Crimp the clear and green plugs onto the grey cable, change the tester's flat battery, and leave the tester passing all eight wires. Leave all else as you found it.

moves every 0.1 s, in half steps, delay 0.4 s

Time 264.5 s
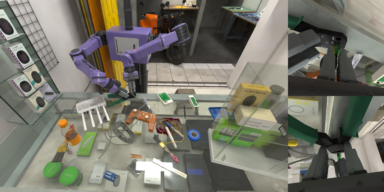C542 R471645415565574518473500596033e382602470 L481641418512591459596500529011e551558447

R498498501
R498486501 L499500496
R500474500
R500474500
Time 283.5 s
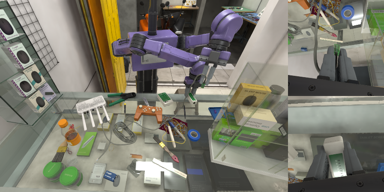C542 R569640407494599490599507512031e494565426 L560580357479590463587500450011e606563447

R382476515472494520500e441434536 L443548544555484519500
R383476512470494520500e447438541 L437554550554484515500
R385478510468492521500e452444546 L434556557555484512500
R389478504466492519500e459450548 L433558559556484510500
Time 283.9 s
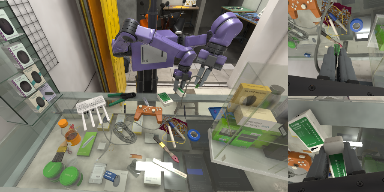C542 R547631409483594469596522514031e479546430 L554585362471594484589521460011e599564443

R408478495470494518500 L435558560556484508500
R430478487475496515500 L435558560557484506500
R462484487484498510500 L440554561557486504500
R484492494 L446550562554488502500
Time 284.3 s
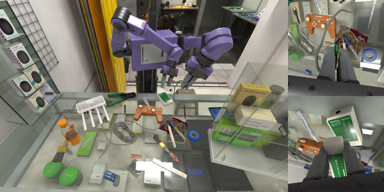C542 R529628411476585453593534513031e472538436 L544594370464593509590537477011e594567440

L456544559542490501500
L466538552527494501500e522526498
L481522536
hold
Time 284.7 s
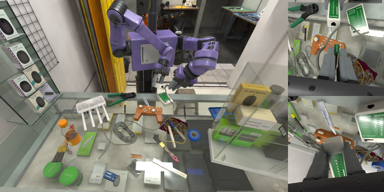C542 R518625410471576441590543510031e467532443 L532604381459584537590544500011e588572437

hold
L500500500
hold
R502496499500498500500 L502498499
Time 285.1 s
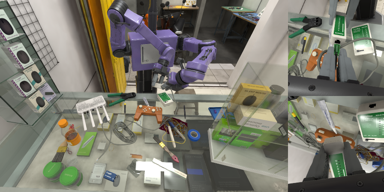C542 R518624410470575441589543510031e468532443 L527610389457576548590543510011e590576436

R513476494500488500500 L517482493500494500500
R528452490500476500500e465498495 L532464487500486500500
R538434488499468498500e456500491 L545450484500480500500
R540430487499466498500e456502489 L548448485500480500500
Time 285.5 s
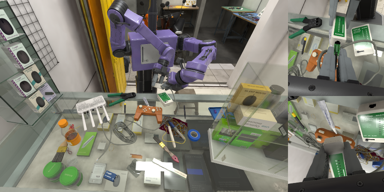C542 R518624410470575441589543510031e468532443 L527610390457576548590543510011e591576436

R540430485498466501500e458502490 L546448488500480500500
R542430485498464501500 L544450493500478500500
R542432487500464500500 L543452499500478500500
R538434488500468500500 L541454506502476501500
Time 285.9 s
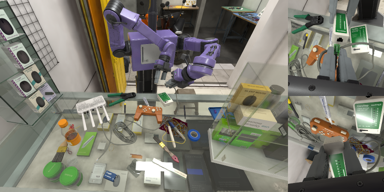C542 R523615408481575437587543526031e461532442 L534603387453577544588543519011e595573438

R525456491500478500500 L538456511502476501500
R514478496 L535458516500474500500
R504496499 L534460520500474500500
L532462520500476500500
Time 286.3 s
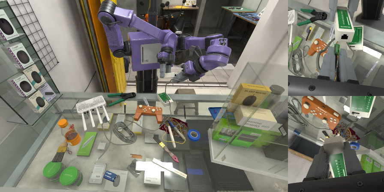C542 R530604405494575434580543542031e456532440 L541595386448577537585543530011e600570441

L523472517501484502500
hold
hold
hold
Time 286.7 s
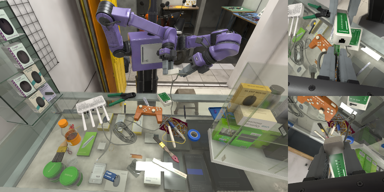C542 R533599405499575433577543547031e453533440 L548587389442577527578543545011e612564449

hold
hold
hold
R501500502
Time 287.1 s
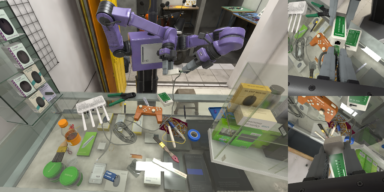C542 R532600404498575434577543547031e453533439 L549585390441576525577544547011e614564451

R501500502 L498500501
L498500501502500499500e498506494
hold
hold
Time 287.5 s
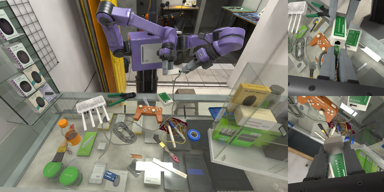C542 R532599405498575434577543547031e453533440 L549585390441576525577544547011e614564451

hold
hold
R497506488493488496500e475514482 L501500502501486502500
R494514479485474490500 L501500504501472502500
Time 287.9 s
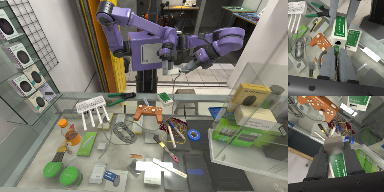C542 R532600405498575434577543547031e453533440 L549585390441577526577543547011e614564451

R492518471480464487500 L503500503500474500500
R491516473480466487500 L501498504500486500500
R493510483485476491500
hold
R501502498
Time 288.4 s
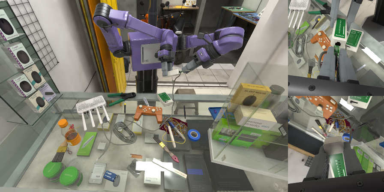C542 R532601402510570429573543553031e447536436 L549585391438576518570544556011e618564454

hold
hold
hold
L496502501509510502500
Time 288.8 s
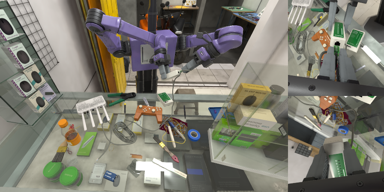C542 R531603399520565427568544558031e441539433 L549585391438577517569543557011e619564455

L494504502519520503500
L494506502526528504500
L494504502524528504500
L496504501516520504500
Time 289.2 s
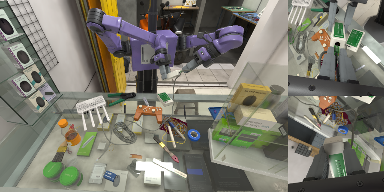C542 R531603399520565427568544558031e441539433 L549585391438576518570543557011e619564455

hold
L499502502
L497502505
L495504503
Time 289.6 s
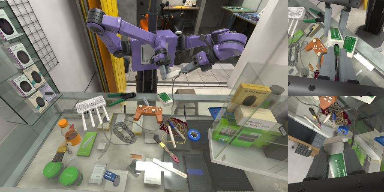C542 R531603399520565427568544558031e441539433 L548586391441571537577537552011e611565449

L494504502
L495506497
L495506495
L495506495
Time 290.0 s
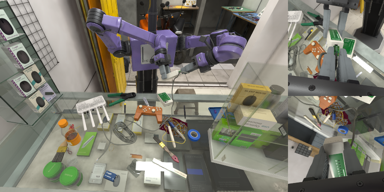C542 R531603400520565427568544558031e441539433 L548587392441570540578537550011e608566447

L495502495
hold
hold
hold
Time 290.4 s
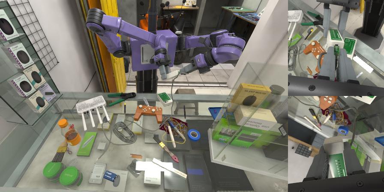C542 R531603399520565427569544558031e441539433 L547588391441570540578537550011e608566447

hold
L499500502496494499500
L497500505491488498500
L498500507489484499500
L498500507487484499500
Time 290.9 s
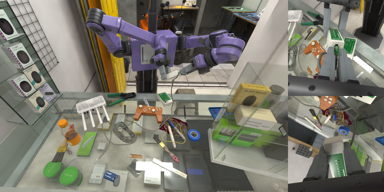C542 R531603399519565427569544557031e441539433 L547588391441570540578537550011e607566446

L498500507487484499500e538502525
L497500505487484499500
L497500505487484499500
L497500505487486499500
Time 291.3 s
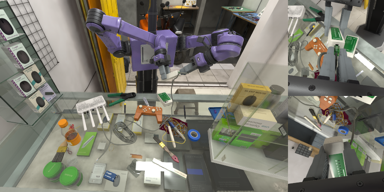C542 R531603399520565427569544558031e441539433 L547588392440573532575539554011e612565450

L494502508492490500500
L492504510
L490508509
L486510510
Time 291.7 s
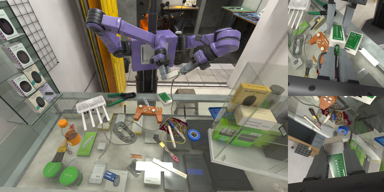C542 R531603400520565427568544558031e441539433 L547588392438576521571542557011e617565453

L484512508
R503496495499500498500 L484512510
L488510509
hold
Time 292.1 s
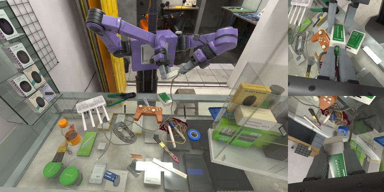C542 R531603400520565427568544558031e441539433 L546588393438577516569544558011e620565456

L489506507
hold
hold
L499500502
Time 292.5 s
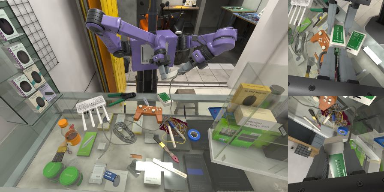C542 R531603400520565427568544558031e441539433 L545589394438577516568544558011e620565456

L504496499501502502510
L506496498501502502508
hold
L502498499
hold
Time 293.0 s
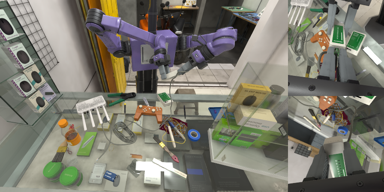C542 R531603400521565427568544558031e441539433 L545589394438576516569544558020e620565456

hold
hold
hold
hold
L501502498
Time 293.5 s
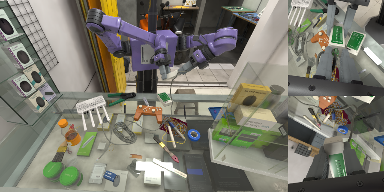C542 R531603399521565427569544558031e441539433 L546589393437576517569544558019e620565456

L501504496
L501504496
L501502498
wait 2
L500500500499500498482
hold
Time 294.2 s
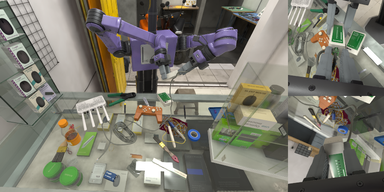C542 R531603399521565427569544558031e441539433 L546589393437576517569544558019e620565456

hold
hold
hold
hold
L497504503
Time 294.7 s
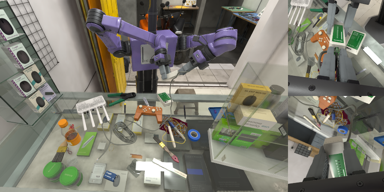C542 R531603399521565427568544558031e441539433 L546589393438576517569544558011e620565456

L493508504
L487512507
L486514508
L482514509
L480516509
hold
L486512508
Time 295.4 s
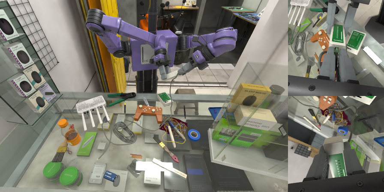C542 R531603400520566427568544558031e441539433 L546590393438577516569544558011e620565456

L487510507
R507490496
hold
hold
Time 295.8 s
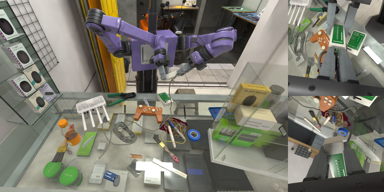C542 R530604400520566428568544558031e441539433 L545591393438577516569544558011e620565456

L493504504
L500498500
L505494497
L509492496
L507494496
hold
L504498499
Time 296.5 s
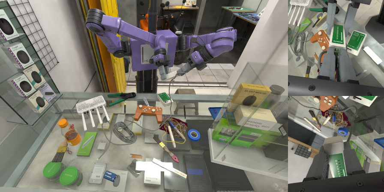C542 R530604400520566427568544558031e441539433 L545591393438577516569544558011e620565456

hold
hold
L502500499
L500500500500500500519
hold
